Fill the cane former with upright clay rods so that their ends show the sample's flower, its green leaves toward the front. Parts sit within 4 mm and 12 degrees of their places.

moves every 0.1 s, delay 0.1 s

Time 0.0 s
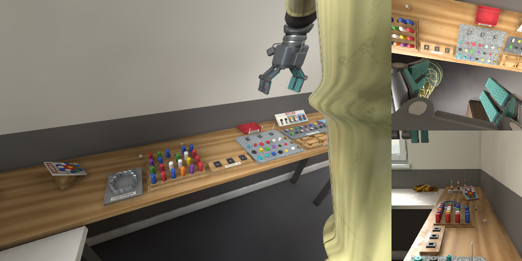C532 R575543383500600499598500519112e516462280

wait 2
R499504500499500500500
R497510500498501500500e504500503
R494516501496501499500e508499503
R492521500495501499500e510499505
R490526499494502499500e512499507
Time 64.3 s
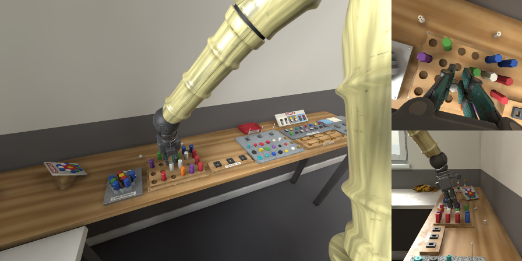C532 R471612369491596527595499532018e548470310

hold
R500500500500500500500
hold
hold
R500493500
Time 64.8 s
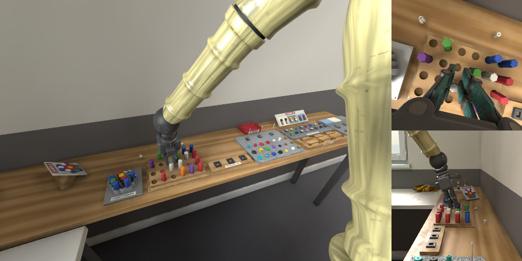C532 R471612369491596528595500532017e548470310

R499485499
R494475497e516497495
R486468496
R474472493
R462479490
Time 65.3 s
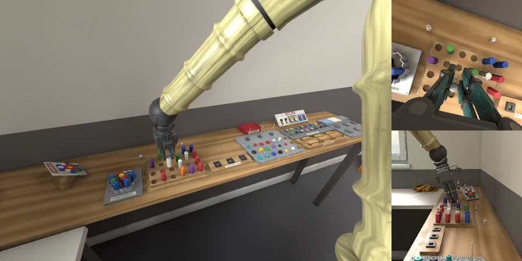C532 R468602368491596528595500532017e553468307

R455486488e475500498
R455491487500499501500
R456495488
R456498488
R461501489e471505501
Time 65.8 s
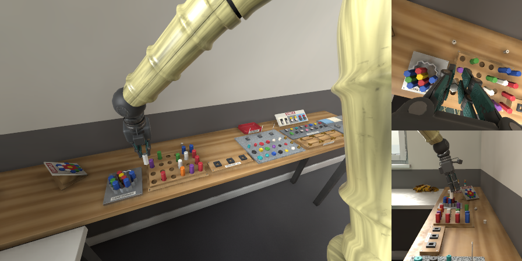C532 R445594362490596528594500533017e539468305

R469502492
R481502495
R490501497
R496501498500500501500
hold
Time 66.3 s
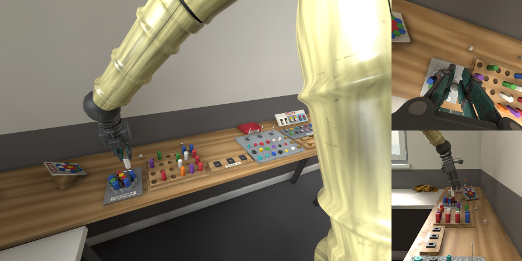C532 R431595358490596528594500533017e528470305

hold
hold
R501506499
R501513499500500499500
R501519499
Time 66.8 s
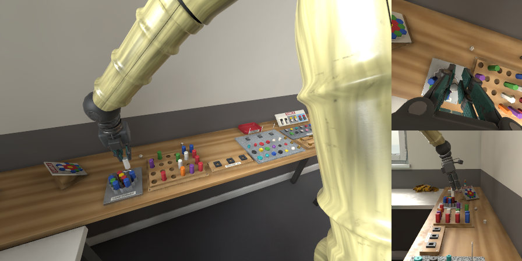C532 R430596358490596528594501533017e527470305

R500522499
R500522499e487506505
R500520500
R500515500
R500509499
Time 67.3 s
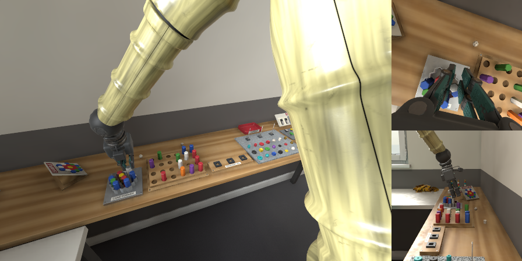C532 R431608358490596528595500533017e520473307

R501504499
R501502500500500500510
R500501501500500500506
hold
hold
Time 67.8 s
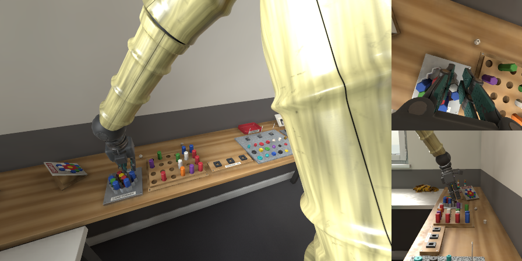C532 R431610358490596528594500533024e518473307

hold
hold
R500490499
R500482499
R502482501
R506487505500500500503
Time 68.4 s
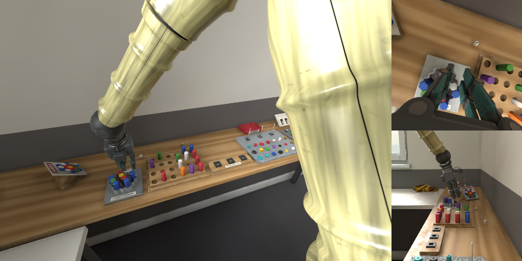C532 R431608358490596528594500533024e521472306

R514493512e519500507
R524497518e524501511
R534499525e529501512
R540500529e533502513
R542500531e536503514
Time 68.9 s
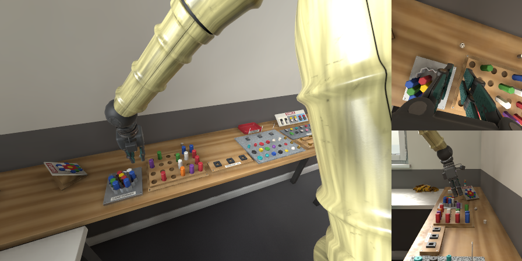C532 R439603364490596528594500533027e532471310

R543500533e536505513
R543501533e536506512
R543501532e535507512
R542502532e533508511
R540503530e531509510
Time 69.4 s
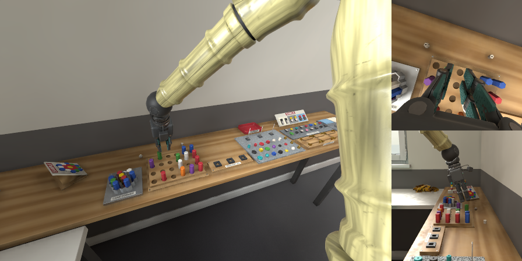C532 R465603383490596527594501533027e553475318

R534504525e525508509
R526503519e518506507
R516502512e511504504
R508501506e505503501
Re500501500
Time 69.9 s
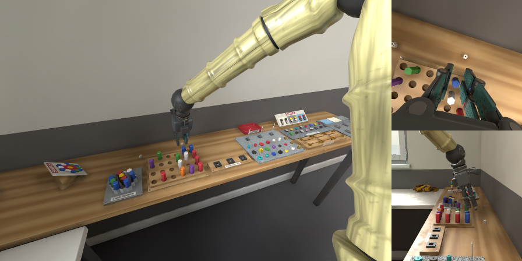C532 R482605396490596527594501533027e566479322

R500499501
hold
hold
R500508499
R500516499
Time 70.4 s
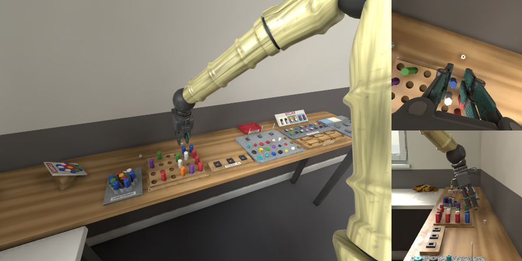C532 R483605397490596528594500533027e567479322

R500516500500500499500
R500511500
R499506499
hold
R500501500
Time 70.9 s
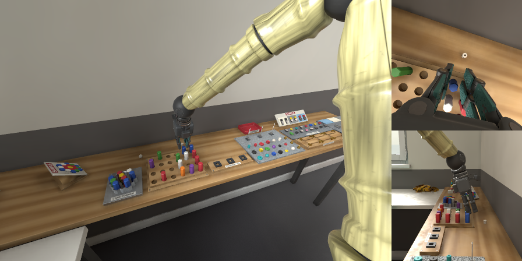C532 R483612397491596528594499533027e563480324

R500500500500500500488
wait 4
R500500500500500500496
hold
hold
R500493500e506500499
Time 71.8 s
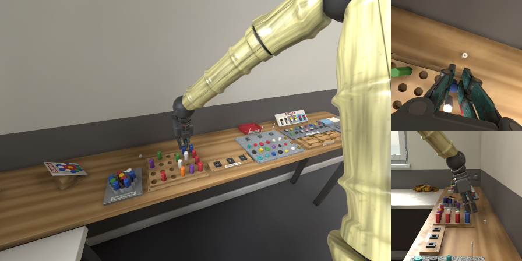C532 R483612397491596528594500533017e563480324

R499485499e509498496
R495474496e508494491
R488468492e504491488
R476471485e493490487
R466479480e481490489
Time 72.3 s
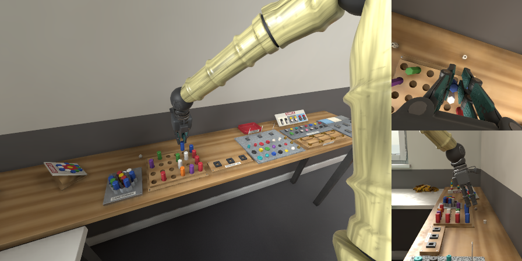C532 R480602395491596528594500533017e566478321

R460486477e473491490
R458490476e471492491
R458494476e470494493
R458497476e469496493
R459500475e468497493
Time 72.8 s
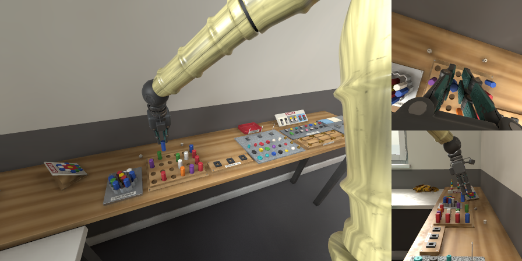C532 R459594383491596528595499533017e551473315

R459501475
R458501475
R459501475e468500493
R459501475
R460502476499500501500
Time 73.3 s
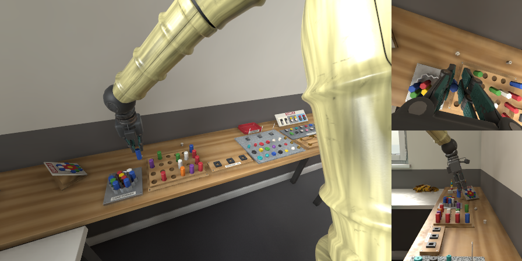C532 R436594369491596528595499533017e532472310

R465502479
R473501484e481503495
R483500490e489503498
R491500494
R496500498
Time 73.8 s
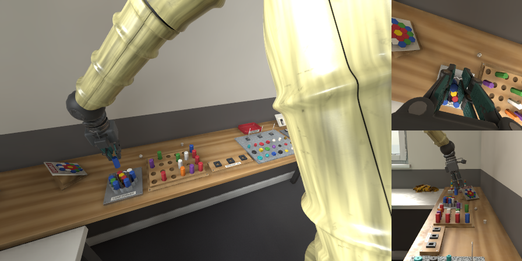C532 R419595359491596527595500532017e518473307

hold
hold
hold
R500506499
R501513499
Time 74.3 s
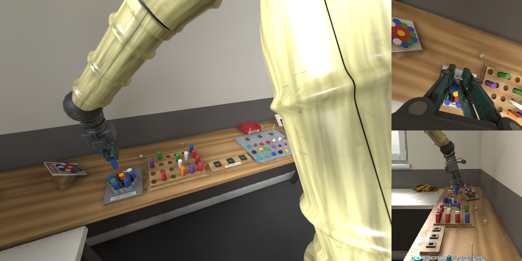C532 R418595358491596527595500533017e518473306

R501519499
R501522499
R501522499e489506503
R500520500e490506504
R500515500e492504503
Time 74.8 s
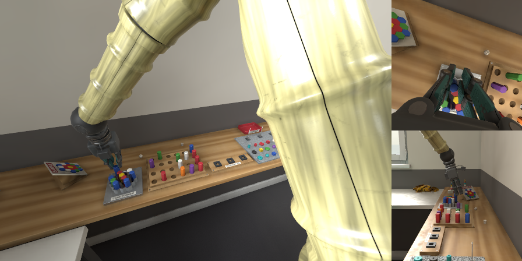C532 R419606358491596527595500533017e513475307

R500509500e494503501
R500504500e497502500
R500502500500500500510e499501500
R500501500500500500506e499500501
Re500500501
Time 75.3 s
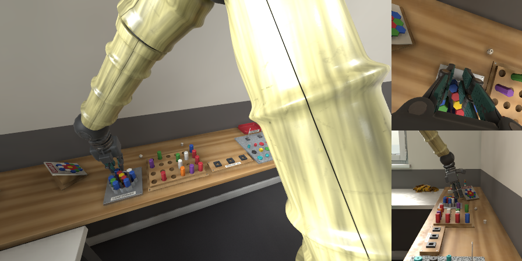C532 R418610358491596527595500533021e510477308

hold
hold
hold
R500490499
R500481500
R503481501
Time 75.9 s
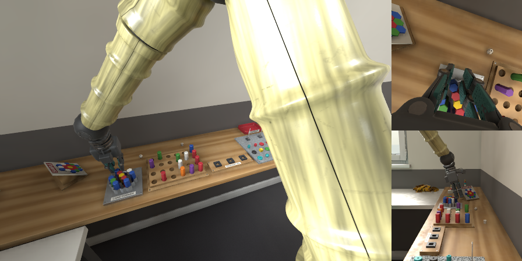C532 R419609358491596527595500533024e511477308

R506488503500500500503
R515494509e516497504
R526497515e523497508
R536499520e529497509
R542499524e533498510
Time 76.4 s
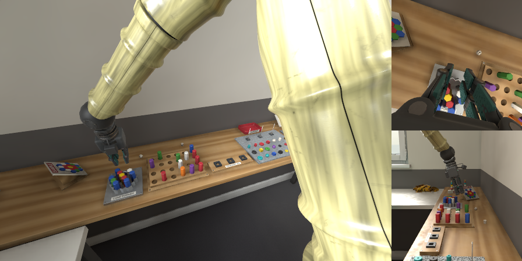C532 R425603362491596527595500533027e519474309

R543499525e535498510
R544500525e535499510
R543500525e535500509
R544499525e536501508
R544499525e536502507
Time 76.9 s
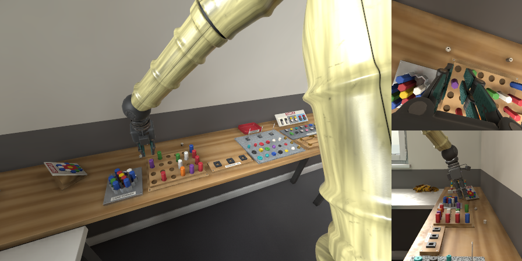C532 R449603375490596527594501533027e539473315

R544500524e536503507
R543501524e535505507
R543502525e535506507
R543503525501500500500e534507506
R542503524e533507506
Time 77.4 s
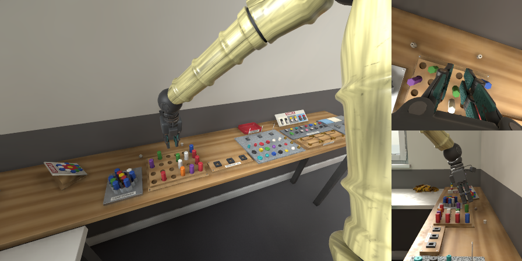C532 R474603389490596527594501533027e560476319

R536503520e527507505
R527503516e520507504
R517503510
R509501505
R503500502
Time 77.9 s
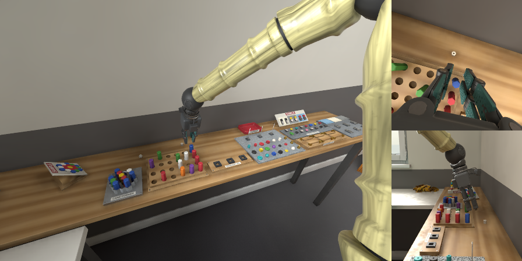C532 R491605399490596527594501533027e574480322

hold
R500500500
hold
R500501499
R500508499
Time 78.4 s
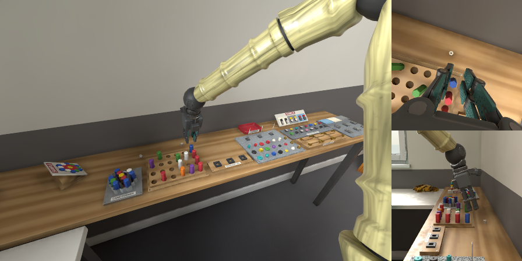C532 R492605400490596528594500533027e574480322

R500515500
R499515500
R499511500
R500505500
R500502500
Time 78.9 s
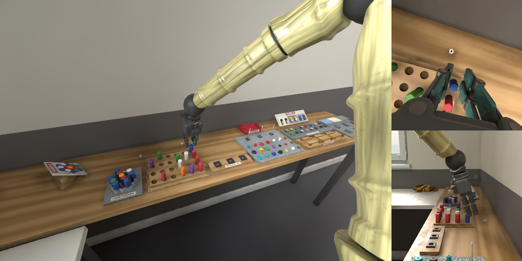C532 R492612400490596528594500533027e571481324

R500501500
R500500500500500500488
hold
hold
hold
